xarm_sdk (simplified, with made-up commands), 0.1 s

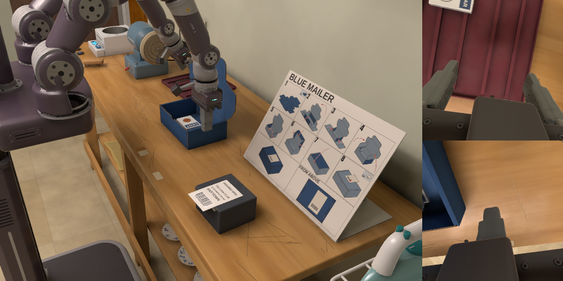R 446 -207 115, 1 -1 -100, 2 -100 1, 0. L 613 266 95, 47 7 -88, 9 -100 -3, 94. Base. Camera -54 -1175 724, 40 76 -52, 88 -47 0
right.set_servo_cartesian([445.7, -206.9, 115.5, 179.7, -0.5, 1.0])
right.set_gripper_position(0)
left.set_servo_cartesian([613.2, 266.4, 94.7, -178.3, -28.6, 4.5])
left.set_gripper_position(850)
base.move(0.0, 0.0, 0.0)

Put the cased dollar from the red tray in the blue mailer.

right.set_servo_cartesian([445.4, -207.0, 115.7, 179.7, -0.5, 1.0])
left.set_servo_cartesian([655.2, 281.5, 89.8, -177.9, -31.7, 5.2])
base.move(-0.1, 0.0, 0.0)
